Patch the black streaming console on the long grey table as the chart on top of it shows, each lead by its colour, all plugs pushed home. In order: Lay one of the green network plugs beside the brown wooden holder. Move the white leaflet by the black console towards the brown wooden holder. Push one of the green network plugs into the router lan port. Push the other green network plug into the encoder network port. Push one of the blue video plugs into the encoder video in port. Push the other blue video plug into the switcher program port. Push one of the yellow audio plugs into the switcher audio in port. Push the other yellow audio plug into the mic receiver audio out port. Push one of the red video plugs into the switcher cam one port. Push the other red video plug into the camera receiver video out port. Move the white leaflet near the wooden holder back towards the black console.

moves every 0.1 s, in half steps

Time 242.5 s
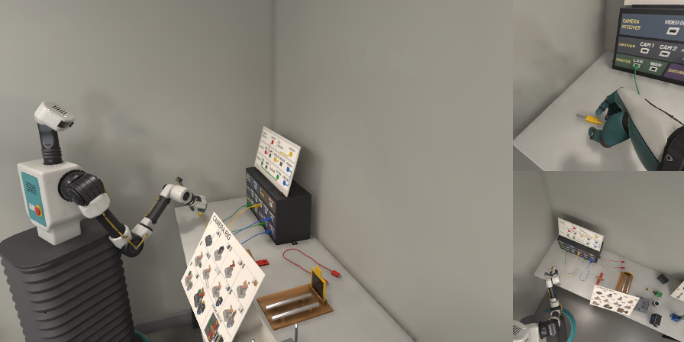C520 R417693648474582552590500545015t515526624i515569625m506543574r490540566l478539560e356693563

R506510508501502498500t501507499i501492499m500500499r500500499l501500499
R511520514501502496500t500502500i500497500m500500501r500499500l501500500
R511524518t500510498i501490498m500500499r500500499l500500499
R508524515501500496500t499498501i499502501m500500501r500500501l500500501
R506520508i499503501
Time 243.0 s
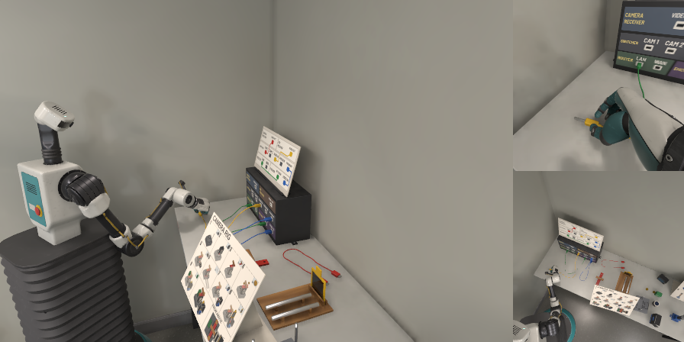C520 R420699652477582552590498544007t515531624i515563625m506543574r490540566l479539559e357693564

R499518502
R498514499
R498510499
R498508499
hold
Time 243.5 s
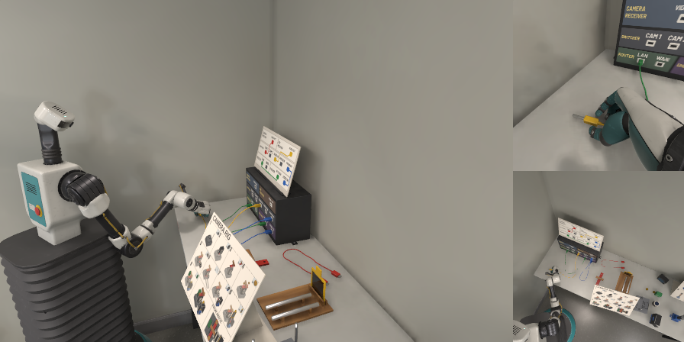C520 R420702652477582552590497544012t515528625i515566626m506543575r490540567l479539560e356693563

hold
hold
hold
Rt500499500
R498500499
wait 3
Rt499505500i500494500
hold
Rt499506500i501493500
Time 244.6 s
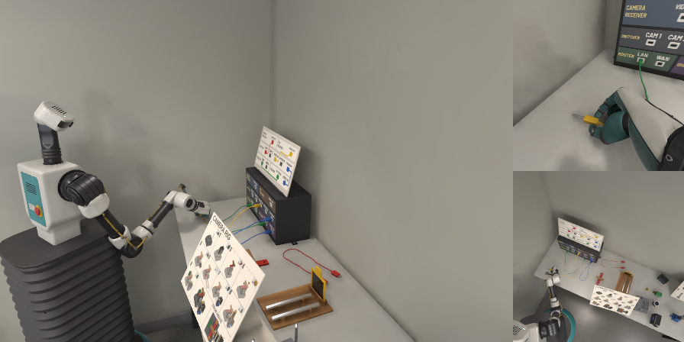C520 R420703652477582552590498544006t516531625i515561626m506543575r490540567l479539560e356693562

Rt499505500i501493500
Rt499505500i501493500
Rt499505498i501494498r500500499l500500499
Rt500513495i502487494m500500497r500500497l500500498
Rt501521492i504480491l501500497
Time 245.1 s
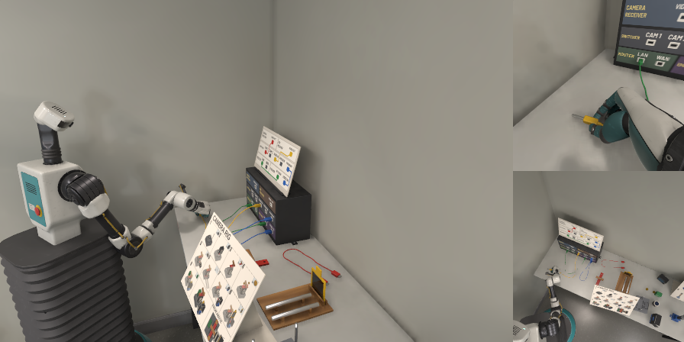C520 R420703652477582552590498544002t516533624i516557626m506544573r490540565l479539559e356693562

Rt501523491i504480491m500500497r500500497
Ri502479491m500500497r500500497l501501497
Rt502521492i497479490m500500497r500500497
Rt504520493i498478490m500500497r500500497l500500498
Ri501478490m500500497r500500497l500500498
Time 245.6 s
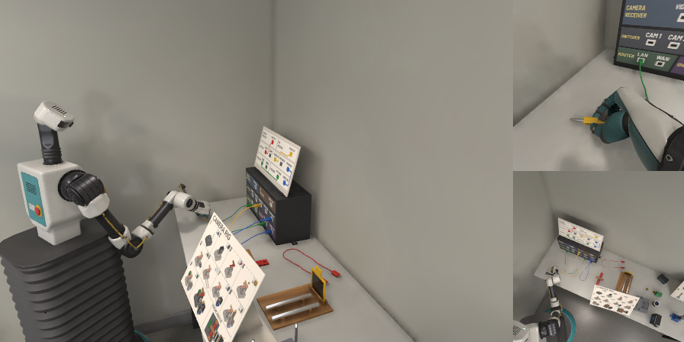C520 R420703652477582552590497544001t515535624i518557626m506544568r490540560l479539555e356693562

hold
R496498501t504521492m500500497r500501497l500501498
hold
Rt505521493m500500497l500501498
hold
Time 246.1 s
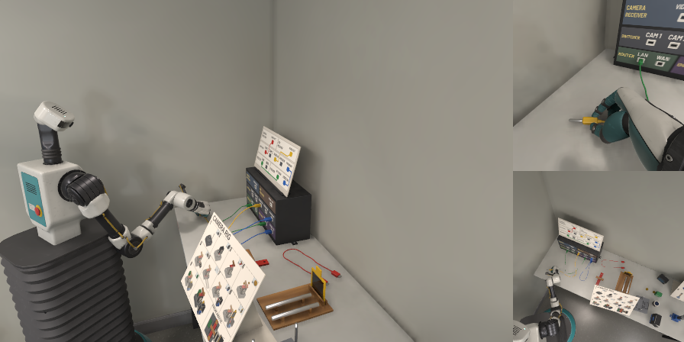C520 R420703652477582552590498544001t516535624i521557626m506544564r490541557l478541552e356693563

R498490499t506524490i500474487m500501498r499501499l500501499
R500478500t506526489i501473486
R509460498498506499500t506523491i501476489r500502499
R523446492494512498500t505515495i502484494m500501500
R545440482488522499500t501512496i502489496
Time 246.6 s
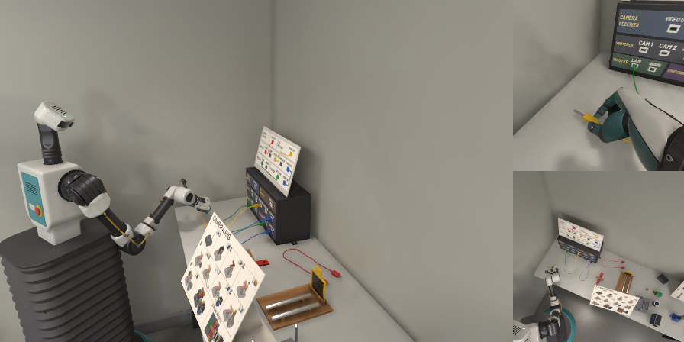C520 R424695651480584551592498539002t521534624i516557626m506545562r490543556l478542551e358692565

R568442468484536499500t499512496
R585446458482546497500t499514496i502486495
R594450448483554495500t499516495i503483494
R596448440483558493500t499518493i503480492
R591444437486560492500t500521492i504478490
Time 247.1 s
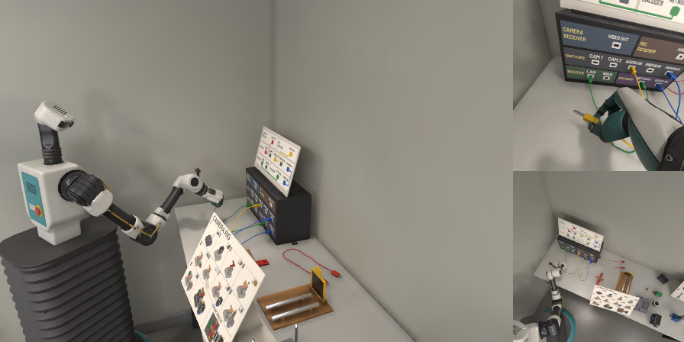C520 R448683638503591542600498496002t520535624i516557626m506545562r490543556l478542551e370684571

R586434433488562490500t500523491i505476489
R576430431491562487500t500526489i505474487
R569428428496560486500
R566430423498560485500
R565440421503560488500i505474487
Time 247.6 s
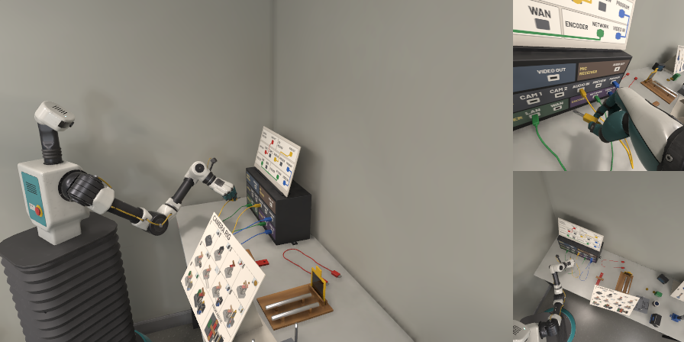C520 R468666619532590529583488446002t520535624i517557626m506545562r490543556l478542551e382674575

R566454415509558490500
R569470405513558491500t499522491i504477489
R571482398519558493500t498520492i504479491
R566488396520554495500t497512496i502487495
R555490404518548495500t497511496
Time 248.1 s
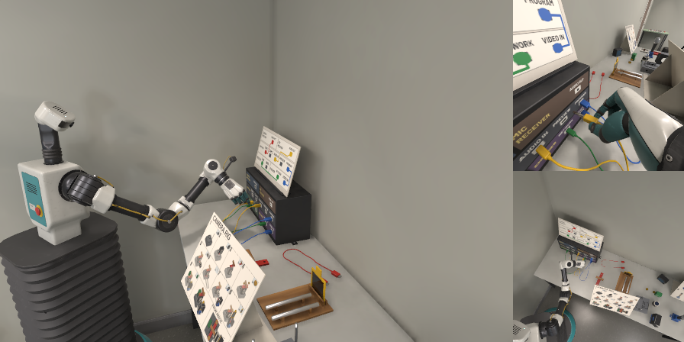C520 R487661594549584521546495411002t518534624i516557626m506545563r490543556l478542551e396667568

R539490422514538496500
R523492448509526496500t500513496i503485495
R513492470505514497500t500512496i502487495
hold
hold
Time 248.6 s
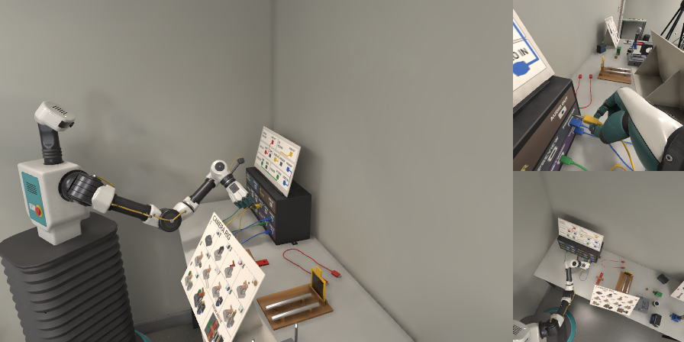C520 R493660584554582518531500405003t517533624i516557625m506545563r490543556l478542551e402663562

hold
hold
hold
R496494499
hold
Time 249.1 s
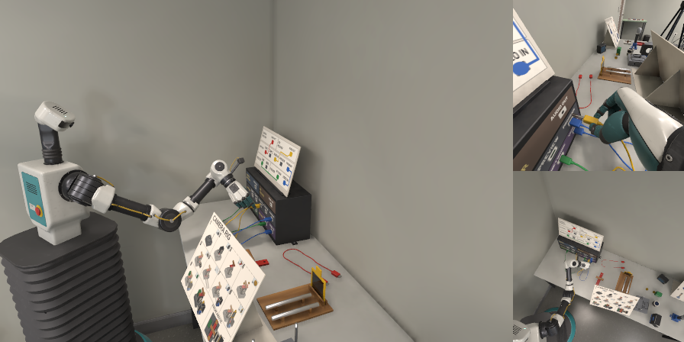C520 R493660584554582518531500405003t517533624i516557625m506545563r490543556l478542551e402663562

hold
hold
hold
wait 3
R495494503 B500500499
R492494506 B501499497
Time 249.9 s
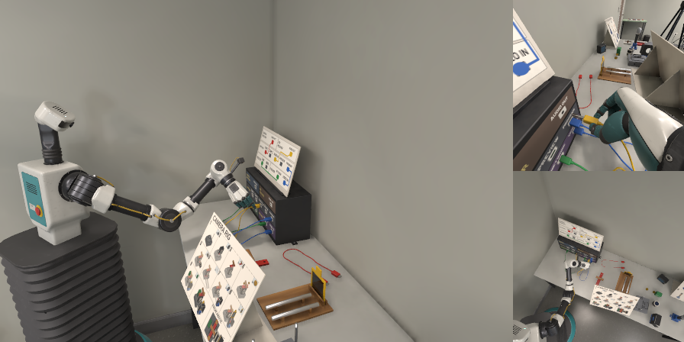C520 R492659584554582518531500405003t517533624i516557625m506545563r490543556l478542551e401663562

R488496513500498500500 B503498494
R486498519500496500500 B504498492
R482498526500494500500 B506497489
R477496531501494498500 B507496486
R472496536501494498500 B508495484
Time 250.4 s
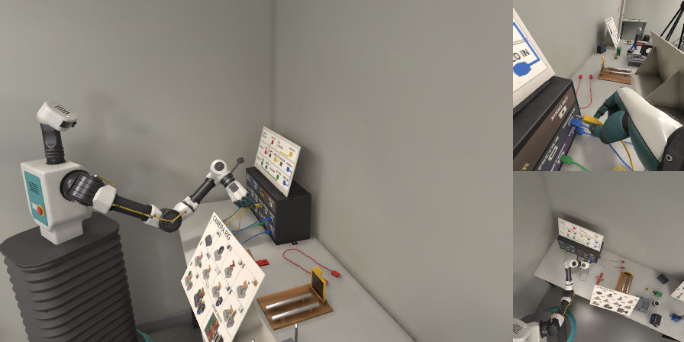C520 R492659585555582518531500405003t517533624i516557625m506545563r490543556l478542551e402664563

R471498540500492500500 B508495482
R467494543500492500500 B509495480
R465494545500492500500 B510494478
R463496549500490500500 B511494477
R464496550500490500500 B512494477
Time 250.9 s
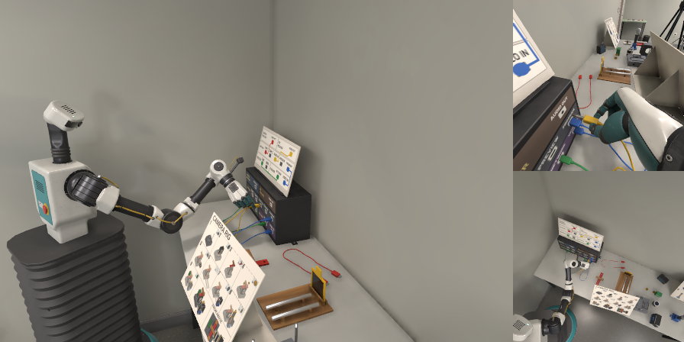C520 R492659585555582518531500405003t517533624i516557625m506545563r490543556l478542551e402667565

R462498552500490500500 B512493476
R463496555500490500500 B512493475
R462496551500490500500 B512493475
R461496552502490500500 B511494476
R462496552500490500500 B511494477
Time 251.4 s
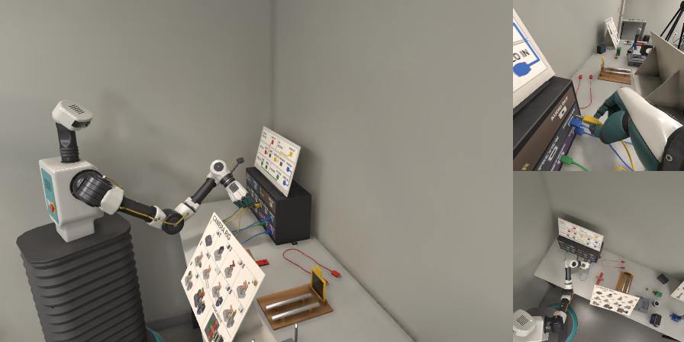C520 R492659585555582518531500405003t516533624i516557625m506545563r490543556l478542551e402669568

R466496547500492500500 B511494478
R467496544500492500500 B510494479
R472498540500492500500 B509494481
R472496537500492500500 B508495483
R475496531 B507496485
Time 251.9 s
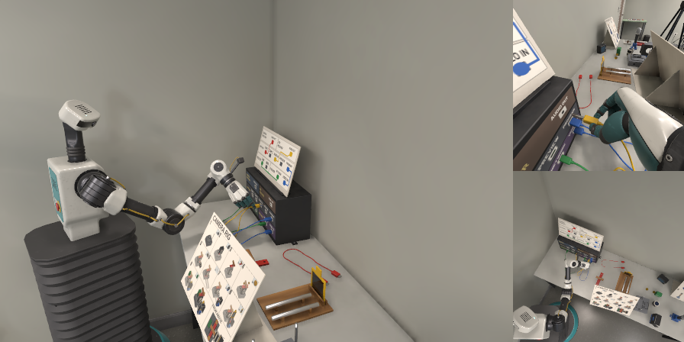C520 R492659584554582518531500405003t516533624i516557625m506545563r490543556l478542551e402670570

R480496528500496500500 B506497488
R482496522500496500500 B505498491
R488496516 B503498493
R492496508500498500500 B502499495
hold
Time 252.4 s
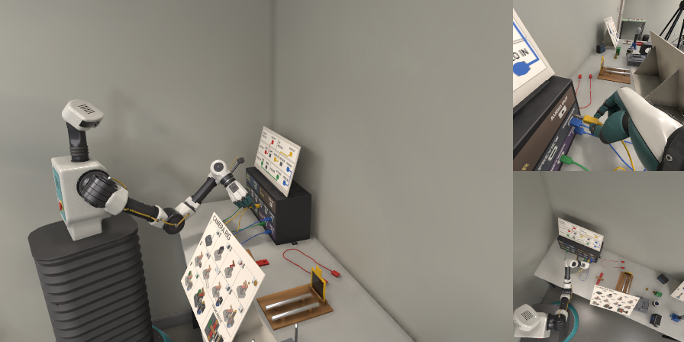C520 R492660585554582517531500405003t516533624i516557625m506545563r490543556l478542551e402670572

R496496500
hold
hold
hold
R502496502
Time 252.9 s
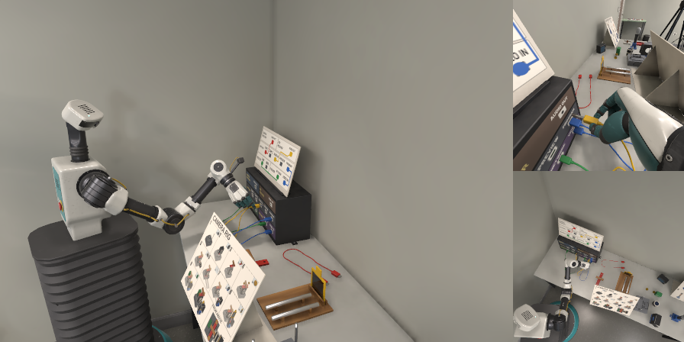C520 R492660584554582518531500405003t516533624i516557625m506545563r490543556l478542551e402670572

R508498504500500502500t501513496i502488496
R514498504500498502500
R518498506498498504500
R518496506
R516498506500498502500
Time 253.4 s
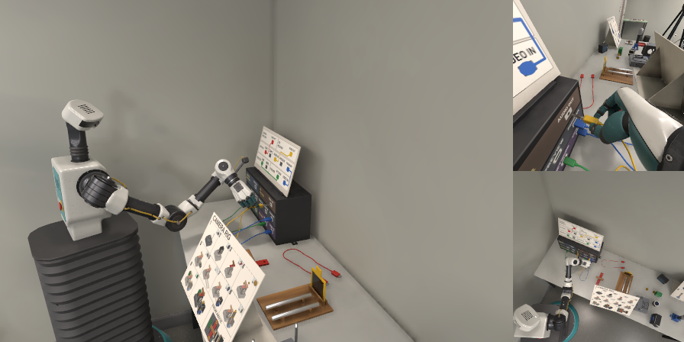C520 R497660586552584517532500405003t517533624i516557626m506545563r490543556l478542551e405667572

R512498506
R510496506500500500500
R506496504
R504496502
hold
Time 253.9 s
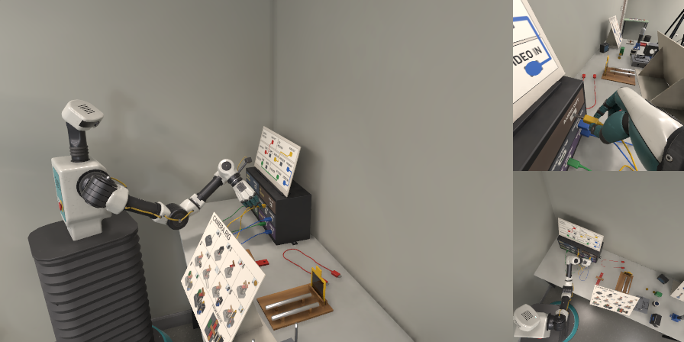C520 R500660587552584518532500405003t517533624i516557626m506545563r490543556l478542551e407665572

hold
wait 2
R500496502
R504496504
R506496504
R506496502
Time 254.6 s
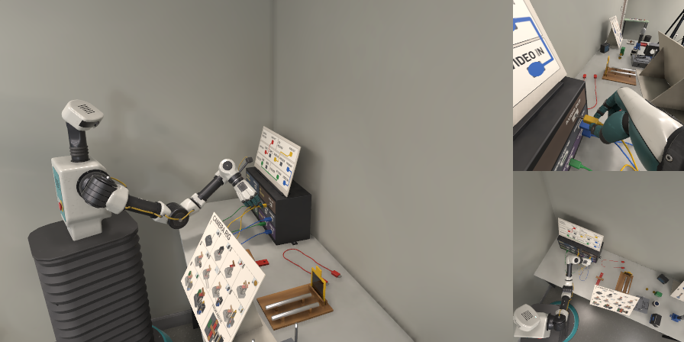C520 R501660587552584517532500405003t517533624i516557626m506545563r490543556l478542551e407664572

hold
Rt501514496i502486495
Rt502517495i503483494
Rt503519493i504481492
Rt503522492i504478490
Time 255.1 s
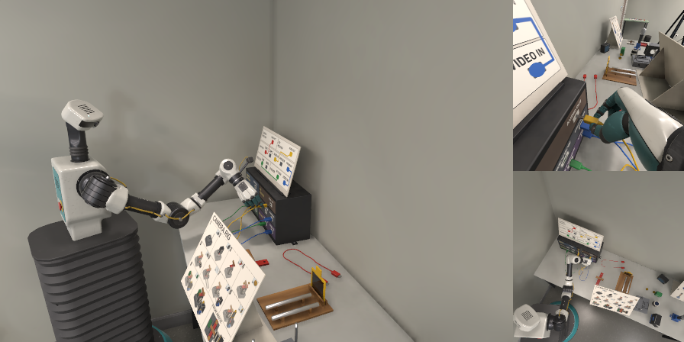C520 R501660587552584517532500405002t516534624i518557626m506545563r490543556l478542551e408663572

Rt503524490i503475488
Rt502526489i501473487
Rt504533484i505468482
R498496502t505538481i507463478
Rt505538480
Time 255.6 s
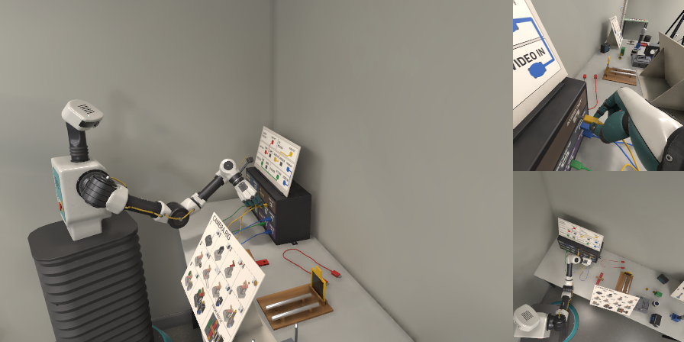C520 R501660587552584517532500405001t516535624i516557625m506545563r490543556l478542551e408663572

R500496504i508463477
R504496504500502500500
R506496506500504500500
R508496508500504500500
R506496508500504500500
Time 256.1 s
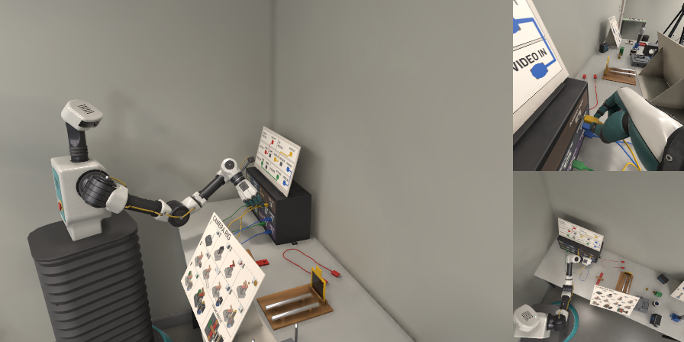C520 R502660588552584516530500405001t516535624i516557625m506545563r490543556l478542551e409661573

R504496506
hold
hold
R506496506
R510496510500502498500
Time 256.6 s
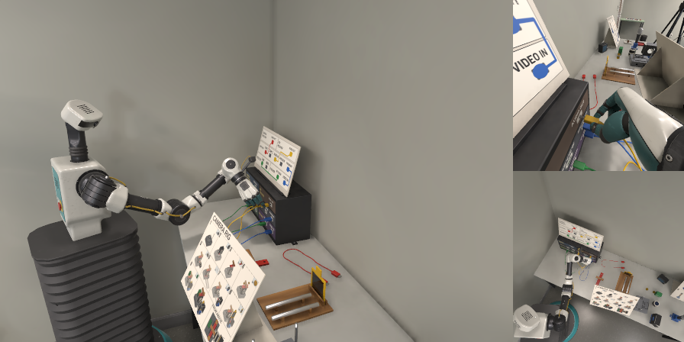C520 R503660588552584515529500404001t515535624i516557626m506545563r490543556l478542551e409660574

R514496512
R516498514502502500500t508536481
R520498516502502500500
R522498516500502498500t507536481
R520498516500502498500
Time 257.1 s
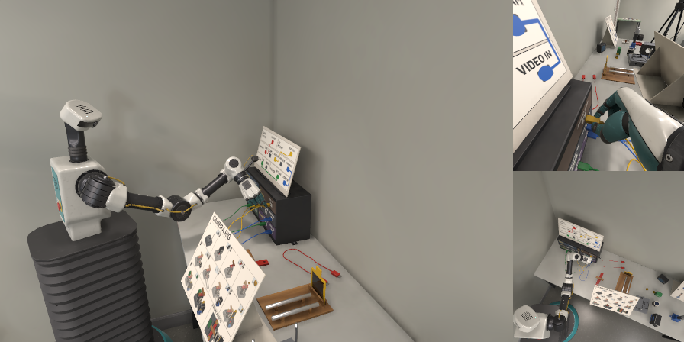C520 R506660590552584513525500403000t513537623i516558626m506545563r490543556l478542551e411656575

R516498514
R510496512502500498500
hold
hold
R504498508500496500500
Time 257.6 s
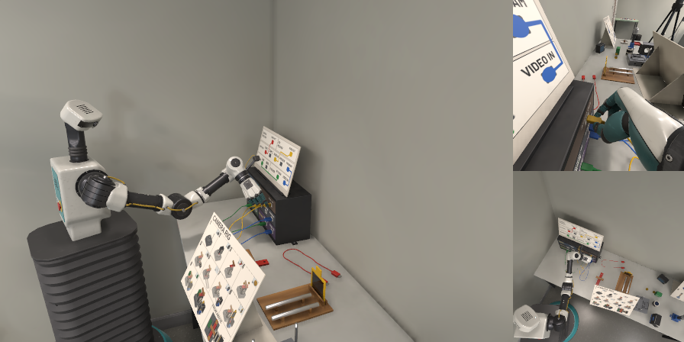C520 R507660590553584512524500403000t511538623i515560626m506545563r490543556l478542551e412654576

R498500504500492500500
R492500500502490498500
R488500498502492498500
R490498500500494500500
hold
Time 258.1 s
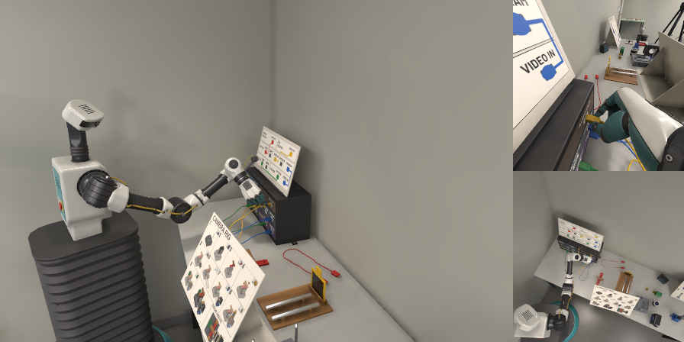C520 R506660590552584516529500404000t514538623i516560626m506545563r490543556l478542551e410658575

Rt505534481
hold
R496494500500500500500
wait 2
R494496500
Rt504530485i507464481
Rt501513495i502484494
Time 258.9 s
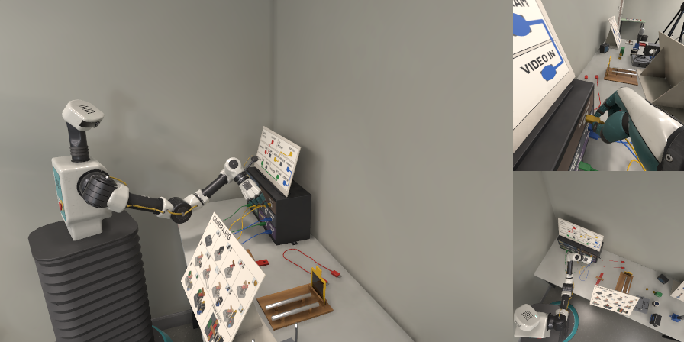C520 R506660590552584516529500404000t513537623i516560626m506545563r490543556l478542551e410658574

Rt500499500i500501500
Rt500498500i500503500
Rt500496500i500504500
Rt501486500i500512499m500498503r500500503l500499503
Rt501487501m500499504r500499504
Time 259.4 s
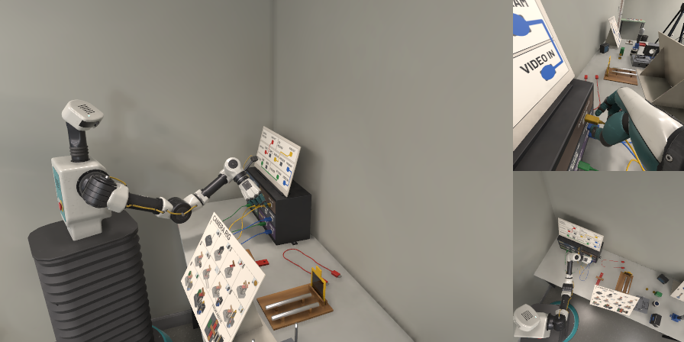C520 R506660590552584516529500404014t514527624i516569626m506544564r490543558l478541553e410658574

Rt501491501i499507500m500499507r500498507l501498506
Ri500501500m500499507
Ri500499500m500500506r499501503l500500503
Rt501500500m500500504r500500502l500500502
Rr500500502
hold
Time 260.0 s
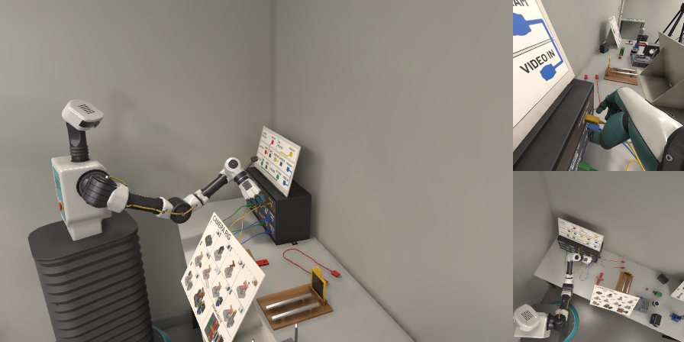C520 R506660590552584516529500404021t515522624i515573626m506543574r490541565l478539559e410658574

R490488498r500499501l500500501
R484480494r500499501
R478468480498504494500
R475458462496510488500
R475452438494516480500
